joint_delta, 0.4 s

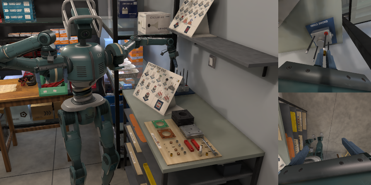R joints 137 62 -103 108 -60 110 -132, 360 -298 418, 0 0 -100, 0 -100 0, 110. L joints 78 128 -91 55 114 -69 146, -2 824 219, 26 22 -94, -66 75 0, 11. Torso joints 482. Base. Camera 1479 -597 842, -75 53 -40, 57 82 1

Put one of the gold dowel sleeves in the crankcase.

L507494490499499507502498 B500500500
